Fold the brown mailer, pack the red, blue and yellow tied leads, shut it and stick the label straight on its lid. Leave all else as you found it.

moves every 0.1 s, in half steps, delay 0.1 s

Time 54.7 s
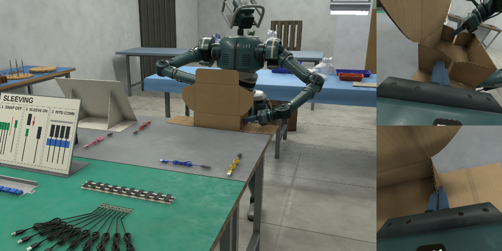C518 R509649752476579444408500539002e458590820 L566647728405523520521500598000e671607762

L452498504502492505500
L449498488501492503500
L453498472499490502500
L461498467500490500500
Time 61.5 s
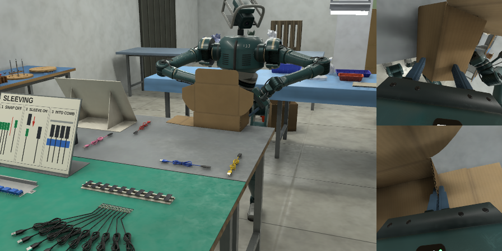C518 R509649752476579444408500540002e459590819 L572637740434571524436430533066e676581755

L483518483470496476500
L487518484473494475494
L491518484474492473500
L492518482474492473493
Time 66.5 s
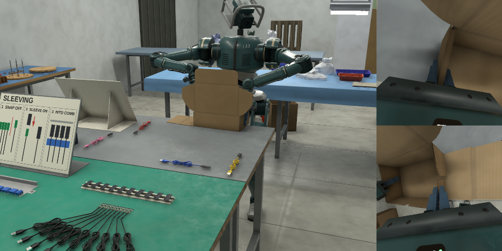C518 R512635770530583454414545526000e446580855 L569654727484593466409500541010e647576741

R483492541499488446500
R484492537500488449500e507500575
R484492537499490451500e509506561
R484496539497492450500e510504548
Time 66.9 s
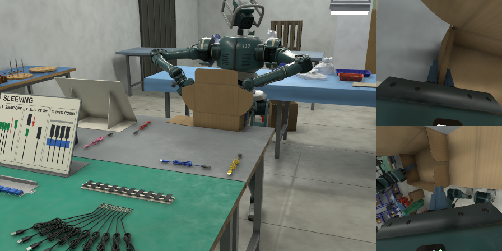C518 R509633779560567456434572520000e446579869 L569654727484593466409500541010e647576741

R484502537493502450500
R484514532491514456500
R485530522489528466500
R488542515486538474500
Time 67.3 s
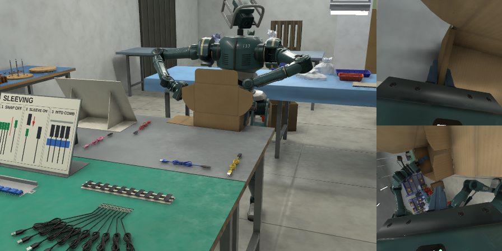C518 R505634788578541452463591517000e448578879 L569654727485593466409500541010e647576741

R488548510487542483500
R489554507490544488500
R490558505491544490500
R491566501492538493500e507552498
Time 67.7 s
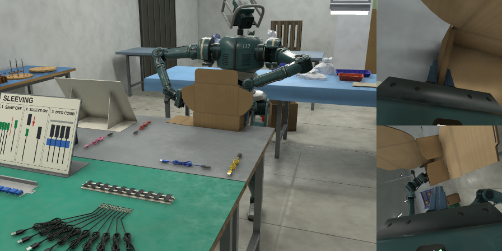C518 R503644791565524428483597517000e449579882 L569654727485593466409500541010e647576741

R492572497495532496500e513568499
R499572491497520497500
R502564484498510499500
R501550473
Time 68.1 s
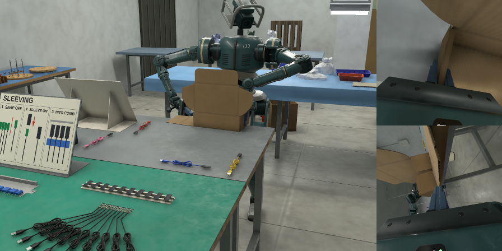C518 R503660791547517414491598515000e452595881 L569654727485593466409500541010e647576741

R500536464
R498518454
R495504456
R496500471
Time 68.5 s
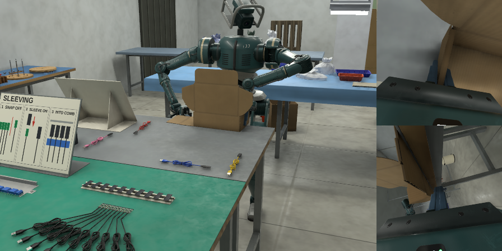C518 R503666785547517413491599515000e454602877 L569654727485593466409500541010e647576741

hold
hold
hold
R501502498501500498500
hold
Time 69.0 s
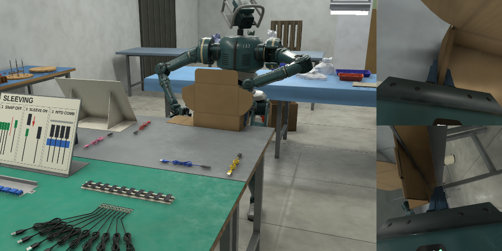C518 R502666781547517413492599515000e454603876 L569654727485593466409500541010e647576741

hold
R501500503500502500500
R502496507502504501500
R497470508
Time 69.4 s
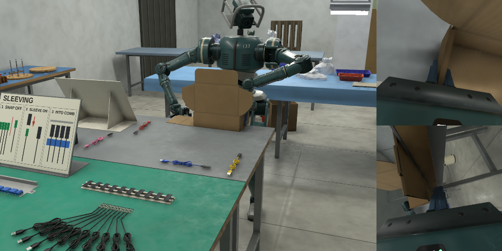C518 R502666782546517413492599515000e454603876 L569654727485593466409500541010e647576741

R495442502500500500500
R502428494
R513428488
R528434483
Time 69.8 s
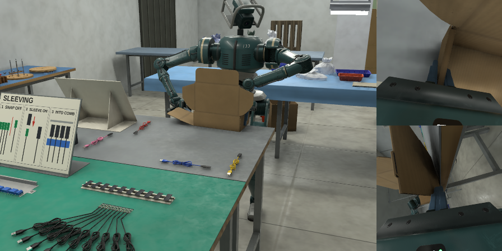C518 R503652782545518413492598516000e451593880 L569654726483593466409498541010e648576741

R536442477500496500500
R531458479502482501500 L502532494
R521472482504468501500
R519482484508464503500
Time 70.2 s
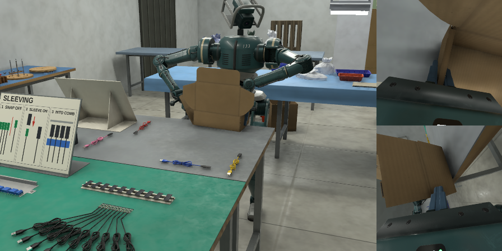C518 R509642779553519417489598516000e451590880 L569654726483593466409498541010e648576741

R516486485509464505500
R516486485509464505500
R516486485508464507500
R516486487509464510500e490482452
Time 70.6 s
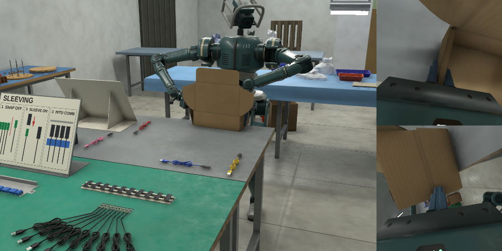C518 R513638776574527438479596517000e447586870 L569654726484593466409499541010e648576741

R514486486508466512510e492480448
R513488483508468512506
R512490485508472512515
R505494487508484514500
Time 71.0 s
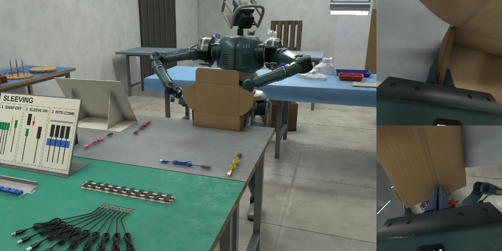C518 R515636774583536457468593516003e446583861 L569654726484593466409500540010e647576741

R500496489508494514521
R500498489508498514500
R500498487506500513517
R501496485506502513500
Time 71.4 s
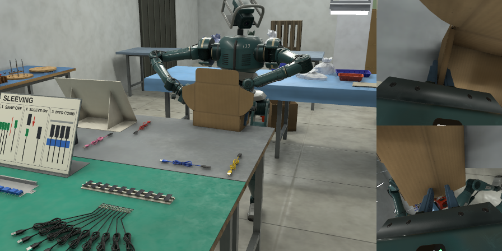C518 R515635772580548464456588519037e446579856 L569654726484593466409499540010e648576741

R504496484508502514517
R510498478510500519500
R515500471512500526514
R512510466508502531500
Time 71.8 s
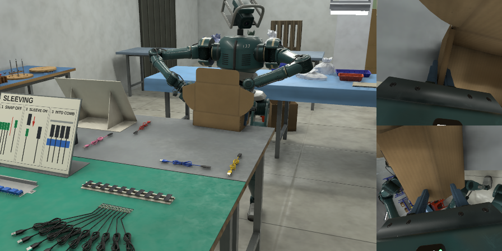C518 R517634768572561467444579525063e446573849 L569654726484593466408499540010e648576741

R511522466500502534503
R505524468498502535500
R500520470499504538500
R496520475499506538500e519458449
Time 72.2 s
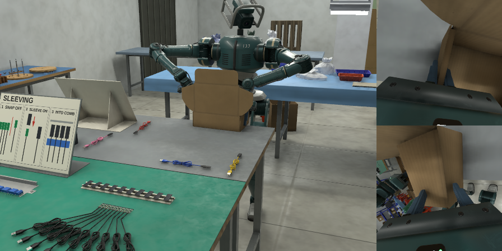C518 R518637762553577466426562525066e449563836 L569654726485593466408500540010e647576741

R495518479501506539494e519480454
R494518481501508539500e522482451
R492516480501510537495
R492514482503510537500
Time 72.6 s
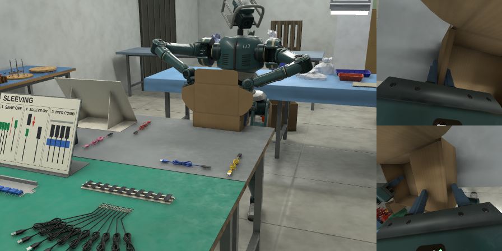C518 R517640759528589464413540529056e454558826 L569654726485593466408500540010e647576741

R489514483503510537495
R488514485501512537500
R490514486500512536493
R490516488500512536500
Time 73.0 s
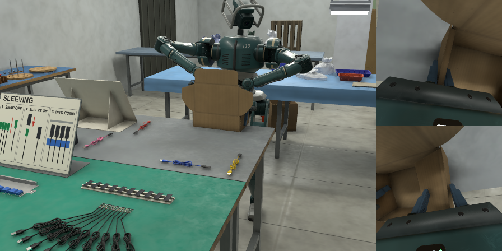C518 R516642757503593463408517536047e459555817 L569654726485593466408500540010e647576741

R488520485498512533500
R487538478501508522500e536514456
R486552474502504507489e519522473
R487540483e501526492
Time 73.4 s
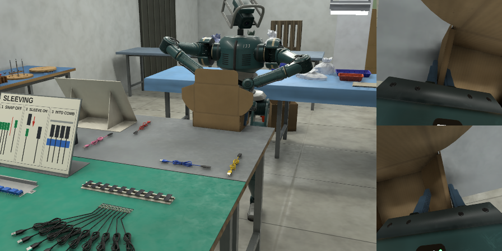C518 R513647753483591463409500542040e468555806 L569654726485593466408500540010e647576741

R495524492501500498490e493524502
R492516497500500500487e489516507
R494510498500498500490
R492512499502500501490
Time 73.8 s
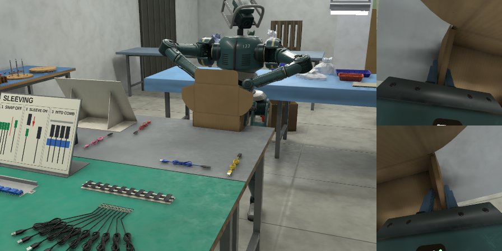C518 R511650753483591462409501542025e467559806 L569654726485593466408500540010e647576741

R489514500504500501490
R489514500503500503490
R492514499505500504490
R494514500505502504490
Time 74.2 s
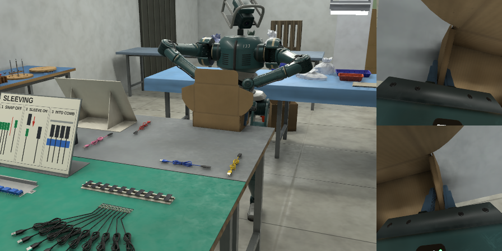C518 R511650753485591461409503541019e465559808 L569654726485593466408500540010e647576741

R494514500505502504491
R494514498505500504492
R496514499505500504492
R497514497505500504493
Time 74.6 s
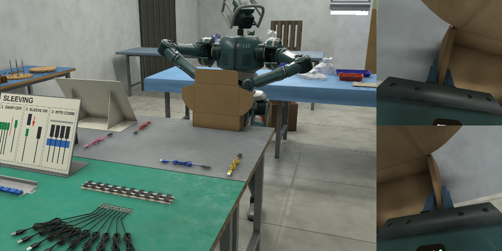C518 R510650753484591462409502542012e465559808 L569654726485593466408500540010e647576741

R500514496504500501495
R501514496504502501495
R501510496
R500506496
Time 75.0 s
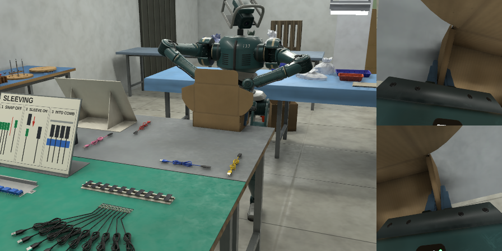C518 R509650753483591462409500541009e466559808 L569654726485593466408500540010e647576741

R499502497
R499500497
R499498497
hold
hold
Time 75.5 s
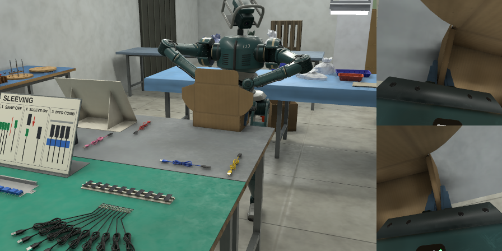C518 R509649753483591462409500541009e465559808 L569654726485593466408500540009e647576741

hold
R498508495501500498508
R495514492
R495518490503500499500
R496524492e499522497
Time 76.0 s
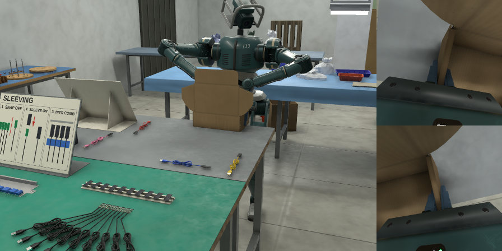C518 R509650753483591462409500541010e465559808 L569654726485593466408500539010e647576741

R496530492502500501508e496532499
R496534494e496534499
R497532497
R499532497
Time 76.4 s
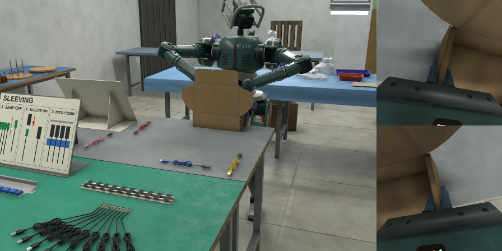C518 R509653752483591462408500540010e464564808 L569654726485593466408500539010e647576741

R497532497
hold
hold
hold
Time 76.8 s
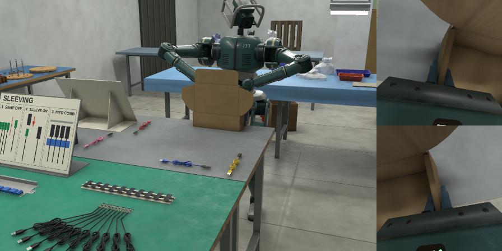C518 R509654753484592464409500540010e465564808 L569654726485593466408500539010e647576741

hold
R497510497497500501490 L496514492492502504490
R495496492 L490500488492504504500
R488494474 L481498470
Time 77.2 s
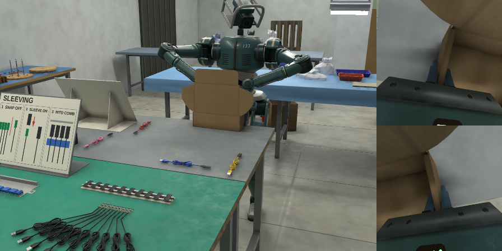C518 R509654753484592464409500540009e464564808 L569654726485593466408500539010e647576741

R482496457 L475498452
R481498448501500498500e510494489 L473500445
R479500447 L471500445495502502500
R479500447 L473500445
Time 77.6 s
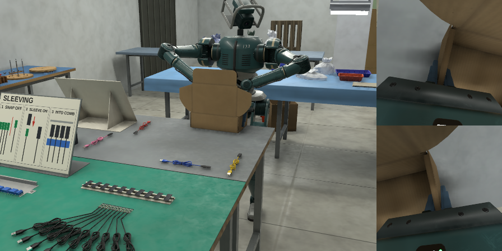C518 R505653743483591463409500541009e466564806 L564654717485592465408500540009e642576740

R481500453 L474500450
R490500471 L482500468e482498498
hold
hold
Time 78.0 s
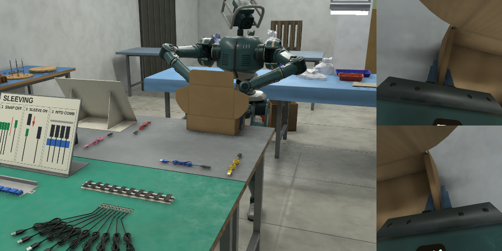C518 R501652735482591462409499541009e467564805 L560653708484592464409500541009e638576739

L497502501
R504502501503498497521 L497502501497502501521
hold
hold
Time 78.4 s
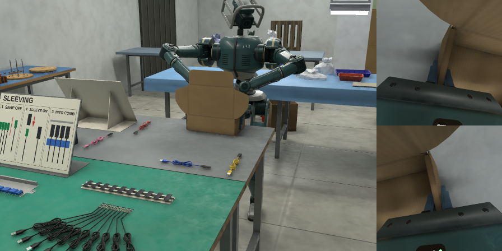C518 R501652735483591462409500541020e467564805 L560653708484592464409500541017e638576739

hold
R501498503500500500510 L503500503497500501510
R503476510503500499500 L505478508500500500500
R505450517505500498500 L510452514505498498500
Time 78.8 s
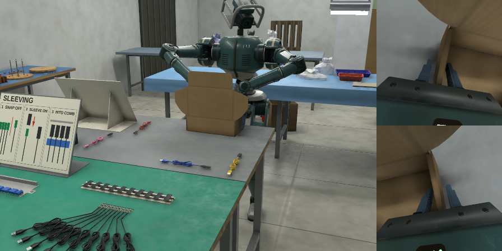C518 R501652735484591463408500540040e467563805 L560653709484592464409500542040e639575739

R504434525508500496500 L515432518508498496500
R506430530510500495500e489454524 L521430523510500495500
R505426534513500494500e490452526 L525426524510500495500
R502422535513500494500 L527424525513500494500
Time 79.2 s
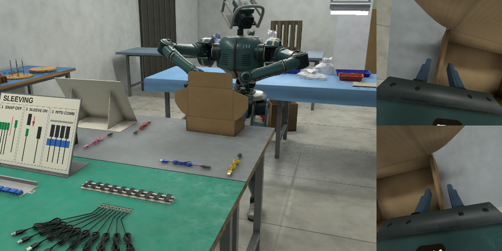C518 R502639740486594468409500541040e465556809 L563640712486594468409500541040e643569740

R501422537513500494500 L524424526513500494500
R502430535513500494500 L523428525511500493500
R502456522510500497500 L515456516508500496500
hold
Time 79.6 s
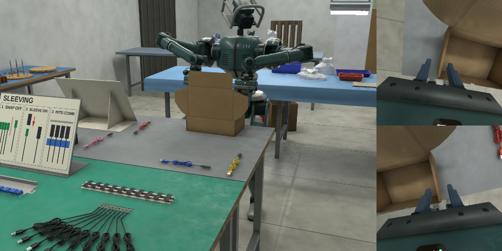C518 R503621748490597477409501541040e462548817 L569622718490597477409500541040e649561742

hold
hold
L500500500
hold
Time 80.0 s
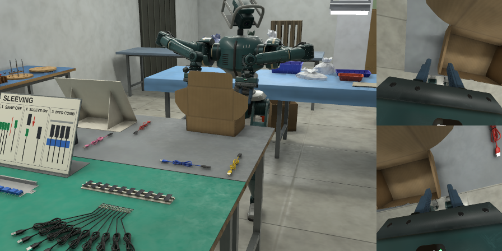C518 R503621749490597478409500541040e462547817 L569622718490597478409500541040e649561742

hold
hold
R499500502
L501498503
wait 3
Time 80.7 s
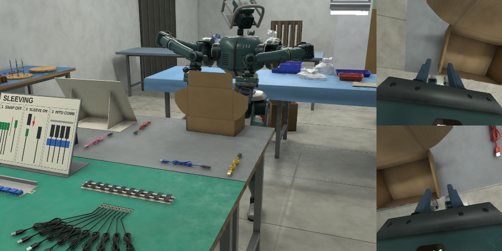C518 R503621749490597478409500541040e462547817 L569621719490597478409500541040e649561742

R492468527 L503500514499526504500e523498506
R484436554 L509498527497552508500e542500513
R482422566 L515496535497562508500
R482424566 L515498535499564508500
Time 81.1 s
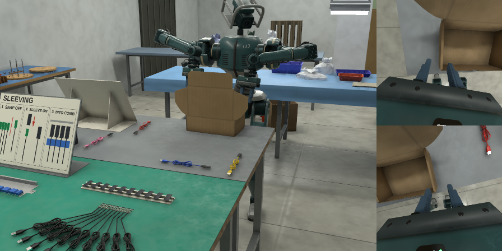C518 R500610758490597478409500541040e458543827 L571621723479596481426497567040e656561744

R481426563e480476572 L513500535499564508500
R481426563e484480571 L513498535498564510500
R481424563e485486569 L513498535498562510500
R481424563 L515498535499562508508
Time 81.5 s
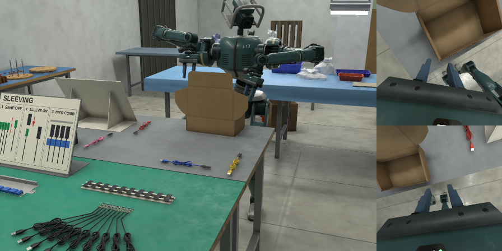C518 R496593772490597478409500541040e454539842 L574621731466594494465494594040e666564748

R481426563 L515498535497564508500
R484430560 L517498536497564509500
R490456539502498501500 L517498536498562510500
L517498536499562508500
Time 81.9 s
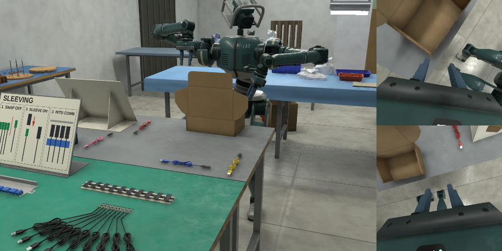C518 R493580783490597477409500541040e452539852 L577620738461592507507495600048e671567751

L517498534497564508500
L519498535497564508500
L519498535499562508500
Re499500502 L520500533499558508500e500502500
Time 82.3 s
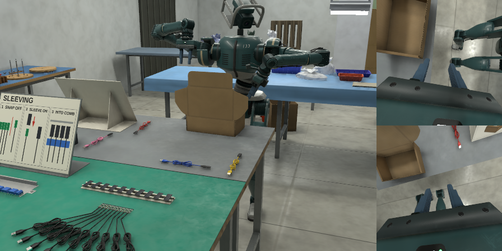C518 R492579783490597478409500540040e452539853 L581619746463589525552498585048e674569753

L511500521499536504500
L504498508499514502500
hold
hold
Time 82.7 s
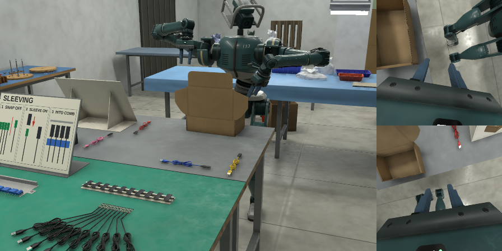C518 R492579783490597478409500540040e452539853 L583619749466588533570500571048e674570753

hold
B500501500
B500504499
B501508499
B502512499
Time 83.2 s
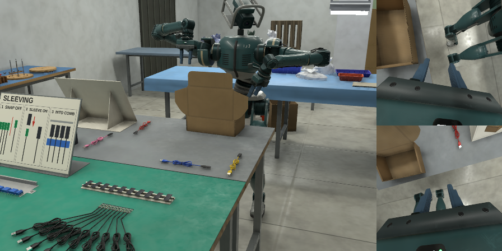C518 R493579783490597478409500541040e453539853 L584619749466588533570500571048e674570752

B502515499
B502518498
B502520497
B503523497
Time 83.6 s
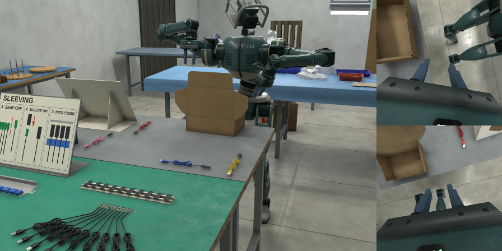C518 R499579780490597478409500541040e458539851 L589619746466588533570500571048e679570749

B503526497
B503528497
B504530497
B504532496
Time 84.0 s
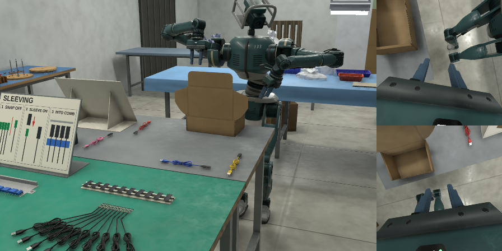C518 R510579774490597478409500542040e471539845 L600619739467588533571500570048e691570741

B504534496
B504536496
B505537496
B505538495
